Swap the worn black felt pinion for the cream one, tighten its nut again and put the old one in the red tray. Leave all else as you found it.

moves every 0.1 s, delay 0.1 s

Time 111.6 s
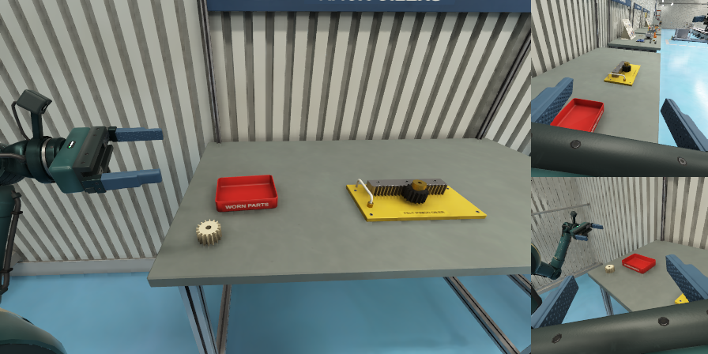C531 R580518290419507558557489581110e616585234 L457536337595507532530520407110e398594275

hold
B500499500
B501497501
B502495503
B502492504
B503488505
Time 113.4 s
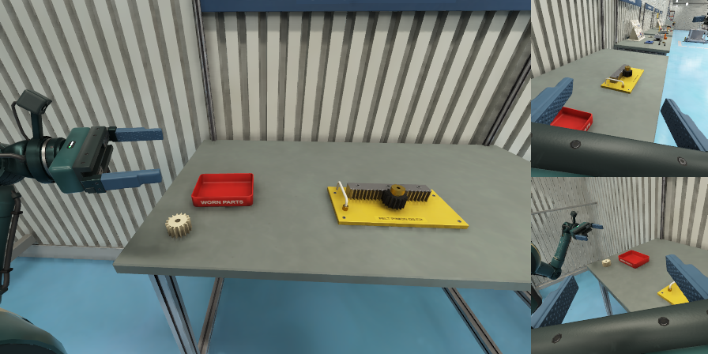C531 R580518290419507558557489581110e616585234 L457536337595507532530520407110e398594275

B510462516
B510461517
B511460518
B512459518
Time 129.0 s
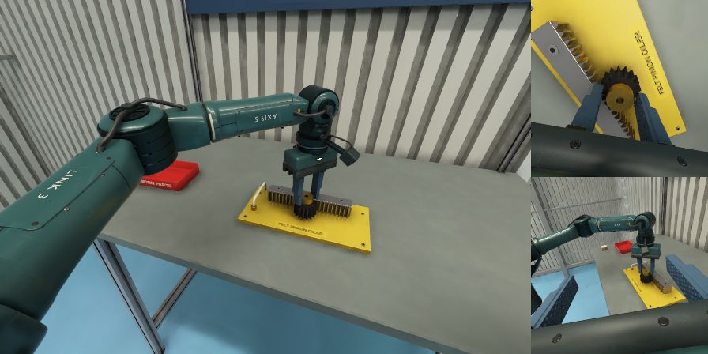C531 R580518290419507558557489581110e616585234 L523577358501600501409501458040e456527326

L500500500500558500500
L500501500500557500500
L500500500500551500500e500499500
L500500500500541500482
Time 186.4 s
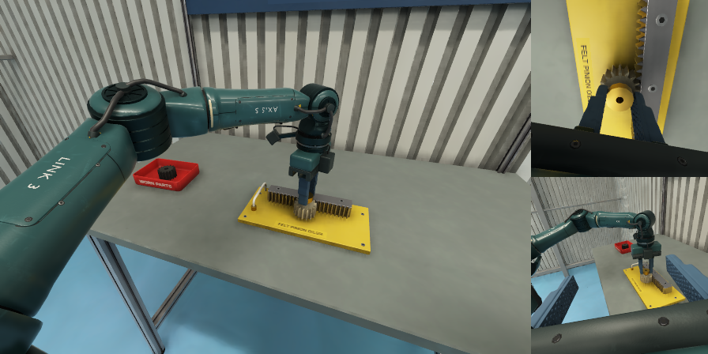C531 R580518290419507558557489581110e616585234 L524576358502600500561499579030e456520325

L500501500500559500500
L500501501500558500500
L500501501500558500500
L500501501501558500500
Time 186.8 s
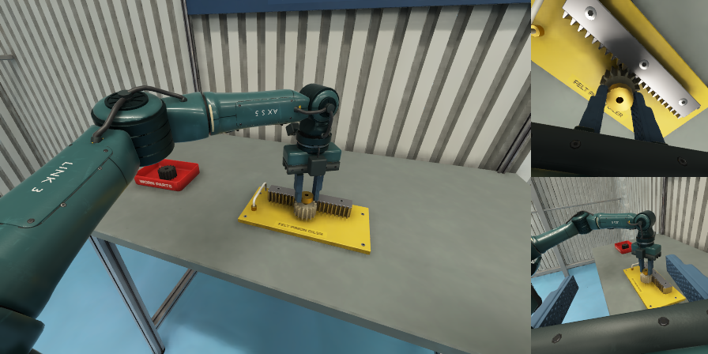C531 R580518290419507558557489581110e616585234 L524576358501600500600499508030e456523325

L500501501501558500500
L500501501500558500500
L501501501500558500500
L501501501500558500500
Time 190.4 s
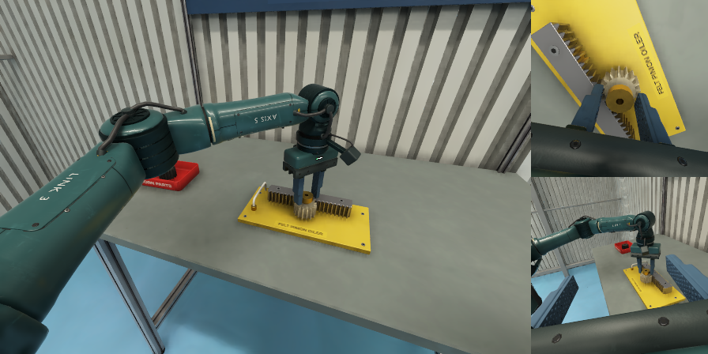C531 R580518290419507558557489581110e616585234 L523576358501600501420502440040e456529326

L500500500500441500500
L500500500500442500500
L500500500500442500500e500494499
L500500500500442500500
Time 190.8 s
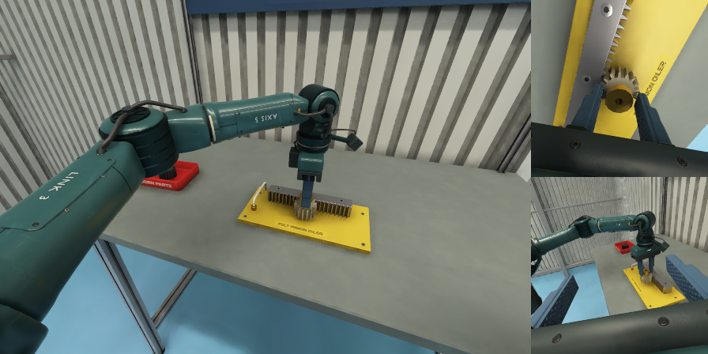C531 R580518290419507558557489581110e616585234 L523576358501600501492501400040e456528326

L500500500500442500500
L500500500500442500500
L500500500500443500500
L500500500500442500500
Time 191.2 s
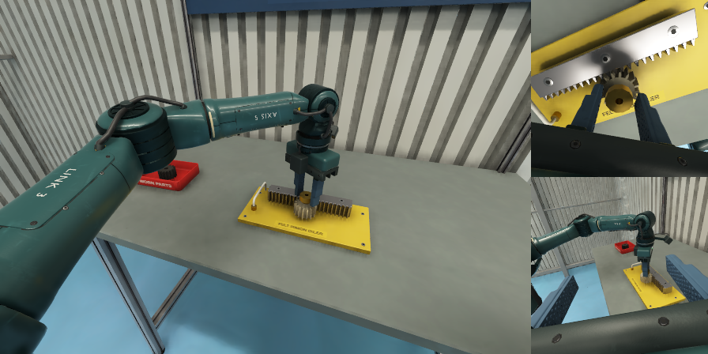C531 R580518290419507558557489581110e616585234 L523576358501600500568500427040e456526326

L500500500500442500500
L500500500500442500500
L500500500500442500500
L500500500500441500500
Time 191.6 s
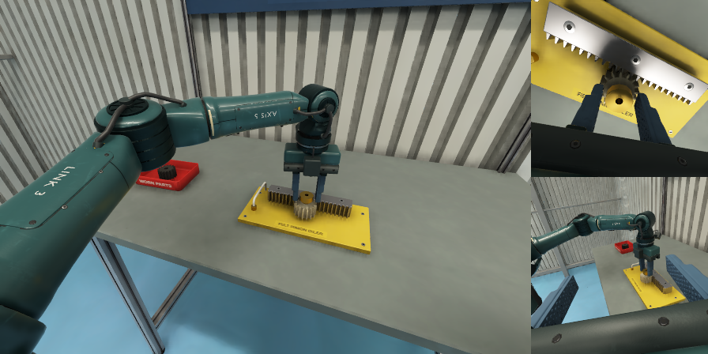C531 R580518290419507558557489581110e616585234 L523576358501600501600499501040e456525326

L500500500500441500500
L500500500499442500500e500493498
L500500500499443500500
L500500500500449500500
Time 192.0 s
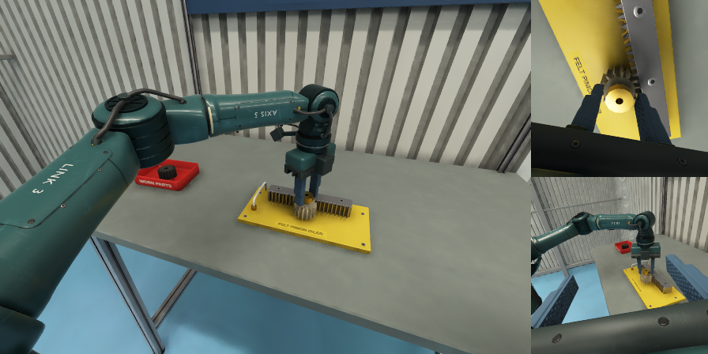C531 R580518290419507558557489581110e616585234 L524576358501600501566499575040e456523325

L500500500500459500483
L500500500500480500500
L500500500500501500500
L500500500500520500500
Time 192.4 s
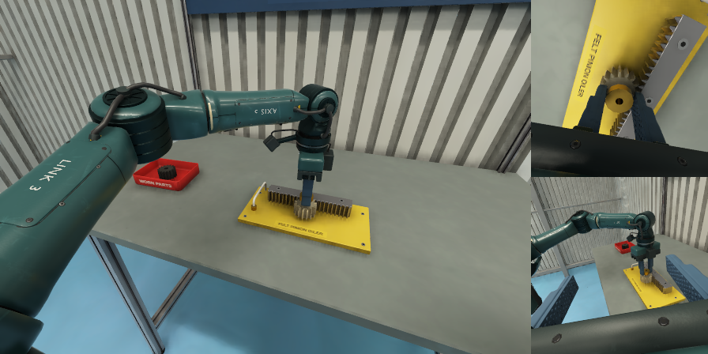C531 R580518290419507558557489581110e616585234 L523576358501600501516499599031e456522325

L500500500500534500500
L500500500500546500492
L500500500500554500500
L500500500500558500500
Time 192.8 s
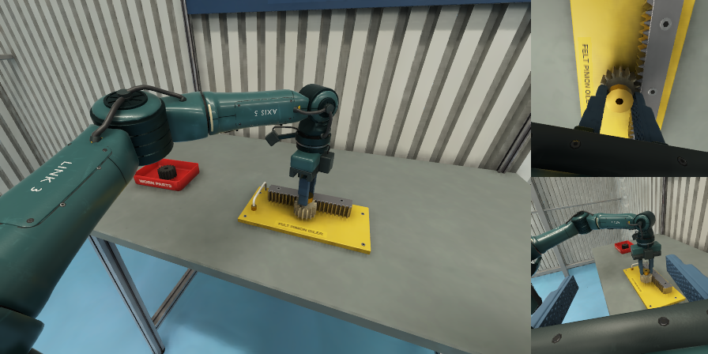C531 R580518290419507558557489581110e616585234 L523576358501600500556499583031e456523325

L500500500500559500500
L500500500500558500500
L500500500500558500500
L500500500500558500500
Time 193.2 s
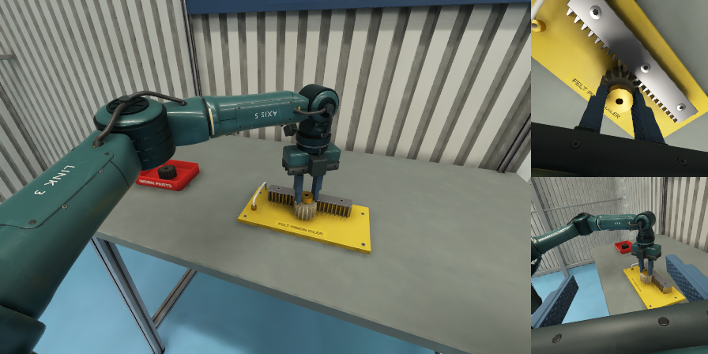C531 R580518290419507558557489581110e616585234 L523576358501600500599499515031e456525326

L500500500500558500500
L500500500500558500500
L500500500500558500500
L500500500500559499500
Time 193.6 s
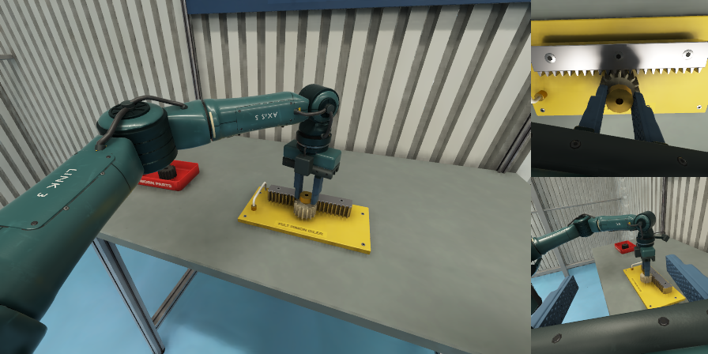C531 R580518290419507558557489581110e616585234 L523576358501600500578500437031e456527326

L500500500500559499500
L500500500500558500500
L500500500500558500500e500500500
L500500500500558500500
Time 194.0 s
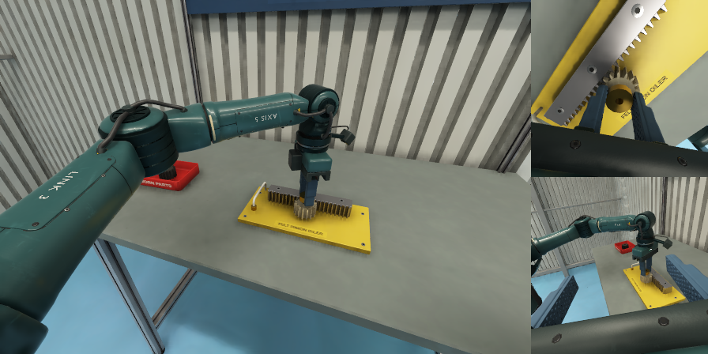C531 R580518290419507558557489581110e616585234 L523576358501600501505501400031e456528326

L500500500500558500500
L500500500500558499500
L500500500500559499500
L500500500500558500500
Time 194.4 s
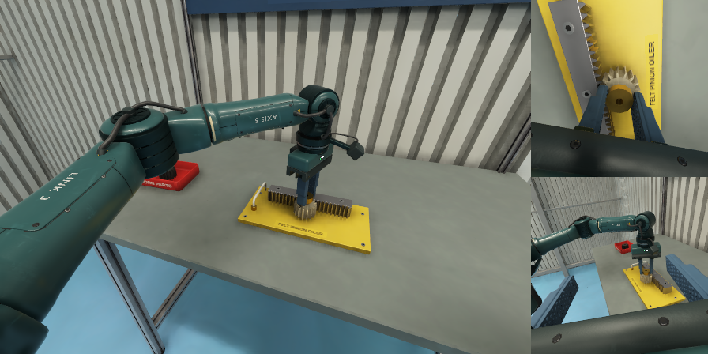C531 R580518290419507558557489581110e616585234 L523576358501600501429501429031e456529326

L500500500500559500500
L500500500500559499500
L500500500500557500500
L500500500500550500500
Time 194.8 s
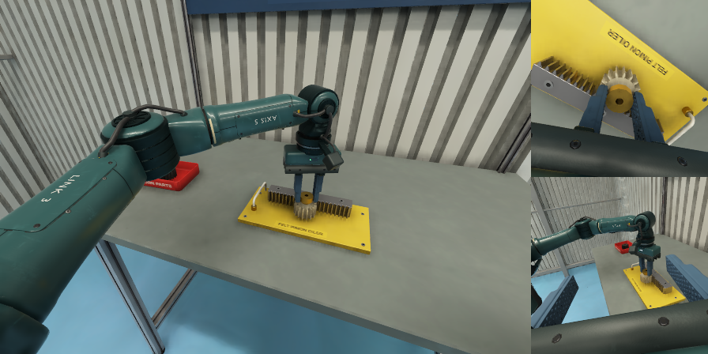C531 R580518290419507558557489581110e616585234 L523577358501600501401501516031e456530326

L501500500500542499500
L501500500500524500500
L501500500500509500500
L501500500500502499500
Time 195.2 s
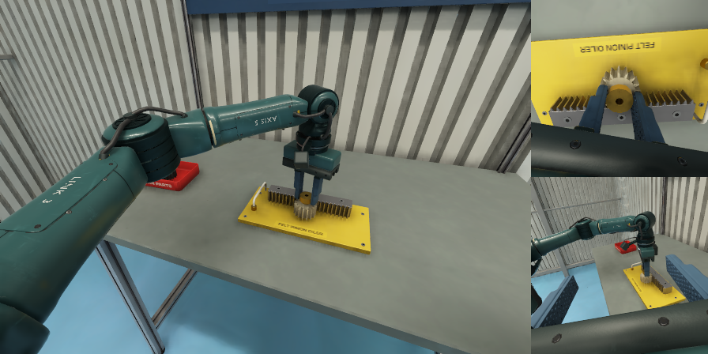C531 R580518290419507558557489581110e616585234 L523577358501600501419500559031e456531326

hold
hold
L501500500500496500510
L501500500500490500500
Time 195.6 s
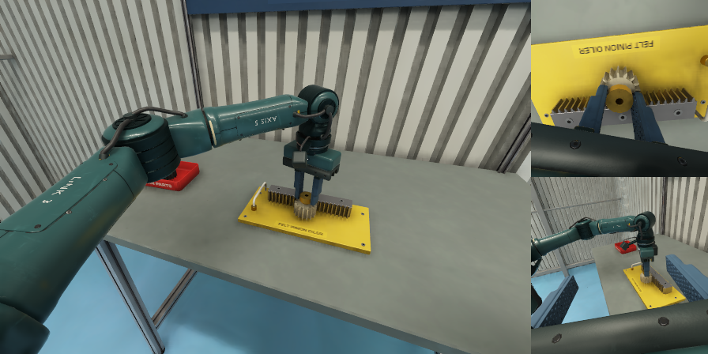C531 R580518290419507558557489581110e616585234 L523577358501600501421500561031e456531326

L500500500500477500500
L499500500500465499500
L499500500500454499500
L500500500500446500500e499495499
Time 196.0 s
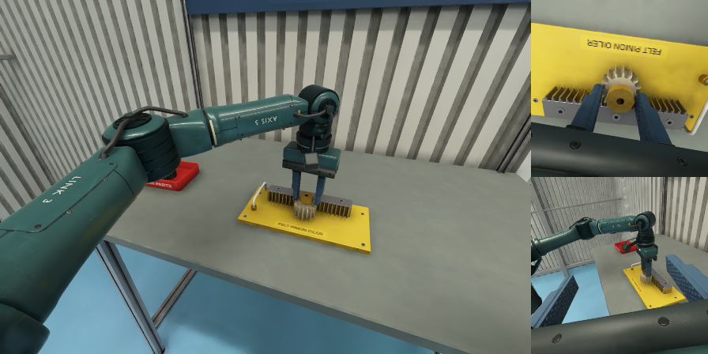C531 R580518290419507558557489581110e616585234 L524577358501600501404501527041e455531327

L500500500500442500500
L500500500500441500500
L500500500499442500500
L500500500499441500500
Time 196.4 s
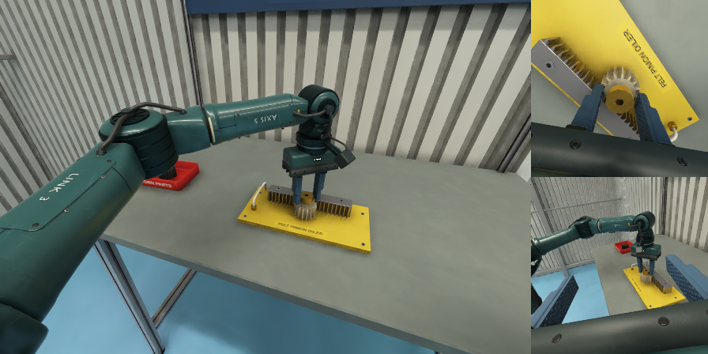C531 R580518290419507558557489581110e616585234 L523576358501600501410501457041e455529326

L500500500500442500500
L500500500500442500500
L500500500500441500500
L500500500500442500500
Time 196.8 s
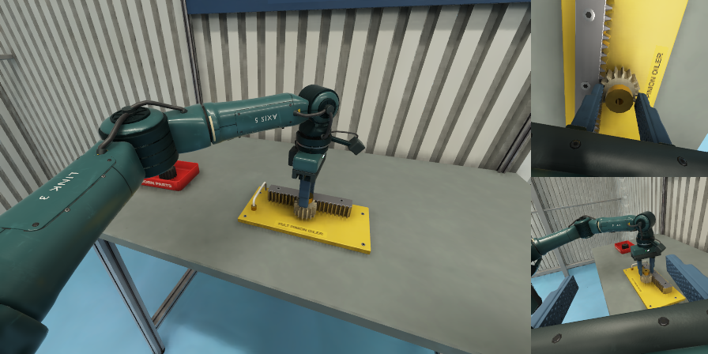C531 R580518290419507558557489581110e616585234 L523576358501600501472501404041e456528326

L500500500500443500500
L500500500500442500500e500494499
L500500500500441500500
L500500500500441500500
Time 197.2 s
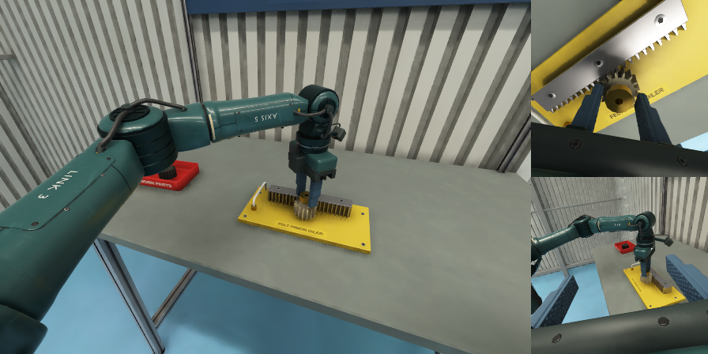C531 R580518290419507558557489581110e616585234 L523576358501600501552500415041e456527326

L500500500500442500500
L500500500500442500500
L500500500500442500500
L500500500500441500500
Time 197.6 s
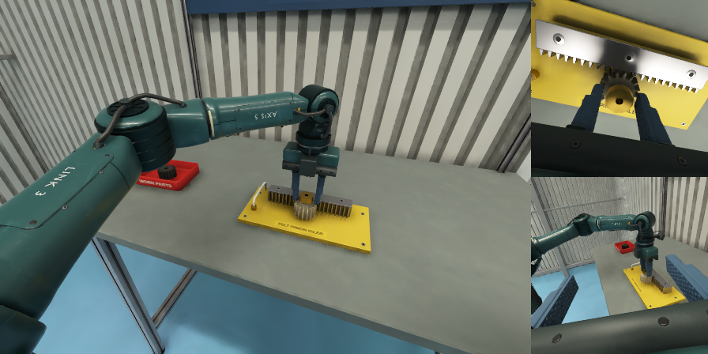C531 R580518290419507558557489581110e616585234 L523576358501600501598499481041e456525326

L500500500500441500500
L500500500500442500500
L500500500499442500500
L500500500499443500500
